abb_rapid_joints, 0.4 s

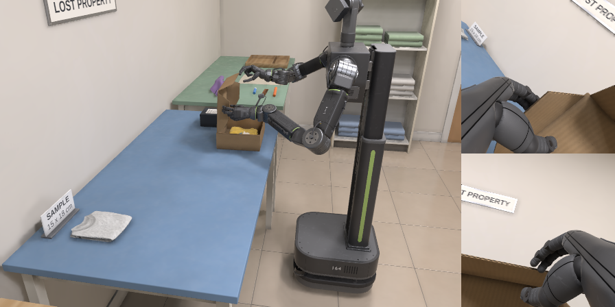R joints 52 40 -72 129 -32 -72 107, 538 -49 319, 81 40 -42, 54 -27 79, 29, tips 12 19 105, 19 60 105, 5 60 105, -8 34 56, -18 33 50. L joints 16 36 -38 115 141 47 -17, 578 151 223, 79 -61 0, -61 -79 0, 35, tips 13 -16 105, 19 -64 105, 5 -63 105, -8 -34 56, -18 -33 50. Torso joints 755. Base. Camera 227 1909 821, 17 -89 -42, -98 -19 -1
T_ROB_R: MoveAbsJ [52.3,39.9,-72.0,129.0,-32.1,-71.5,107.3], vmax, fine, tool0;
T_ROB_R: g_MoveTo 28.6;
T_ROB_R: Set_thumb [12.2,18.8,104.8];
T_ROB_R: Set_index [19.5,59.8,105.3];
T_ROB_R: Set_middle [5.2,60.1,105.1];
T_ROB_R: Set_ring [-8.2,33.8,55.7];
T_ROB_R: Set_little [-18.1,33.1,49.7];
T_ROB_L: MoveAbsJ [16.1,36.0,-38.2,115.4,140.8,46.9,-16.9], vmax, fine, tool0;
T_ROB_L: g_MoveTo 34.9;
T_ROB_L: Set_thumb [12.6,-15.8,104.6];
T_ROB_L: Set_index [19.5,-63.6,105.4];
T_ROB_L: Set_middle [5.0,-63.0,105.2];
T_ROB_L: Set_ring [-8.3,-33.7,55.9];
T_ROB_L: Set_little [-17.8,-32.8,50.2];
Set_torso [755.0];
Set_base [0.0,0.0,0.0];

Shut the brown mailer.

T_ROB_R: MoveAbsJ [43.5,41.1,-65.5,130.1,-36.0,-70.2,116.3], vmax, fine, tool0;
T_ROB_R: g_MoveTo 28.5;
T_ROB_R: Set_thumb [12.3,18.7,104.8];
T_ROB_R: Set_index [19.8,60.0,105.7];
T_ROB_R: Set_middle [5.0,59.0,105.2];
T_ROB_R: Set_ring [-8.2,34.2,55.0];
T_ROB_R: Set_little [-17.4,33.4,48.8];
T_ROB_L: g_MoveTo 35.1;
T_ROB_L: Set_thumb [12.0,-15.1,104.5];
T_ROB_L: Set_index [19.5,-62.7,104.7];
T_ROB_L: Set_middle [5.0,-63.3,105.0];
T_ROB_L: Set_ring [-8.4,-33.8,55.2];
T_ROB_L: Set_little [-17.4,-32.9,50.0];
Set_base [-0.1,-0.1,0.0];
